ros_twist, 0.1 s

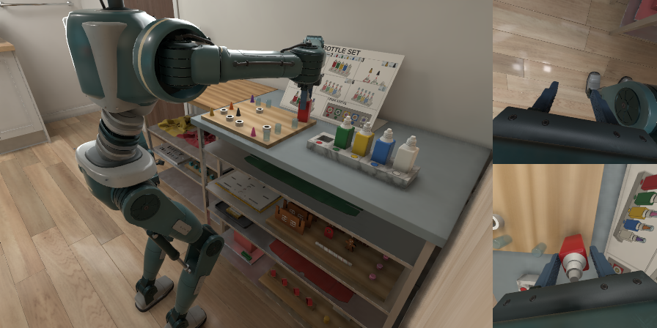R 583 -234 946, 0 0 -100, 95 31 0, 56. L 144 290 462, -1 0 -100, -1 -100 1, 61. Base. Camera -311 -790 1309, 61 59 -53, 70 -71 1

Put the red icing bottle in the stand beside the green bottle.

right_twist: {linear: {x: 0.000, y: -0.002, z: -0.007}, angular: {x: 0.00, y: 0.00, z: 0.00}}
right_gripper: {position: 0.056}
left_twist: {linear: {x: 0.000, y: 0.000, z: 0.000}, angular: {x: 0.00, y: 0.00, z: 0.00}}
left_gripper: {position: 0.061}
cmd_vel: {linear: {x: 0.000, y: 0.000}, angular: {z: 0.00}}
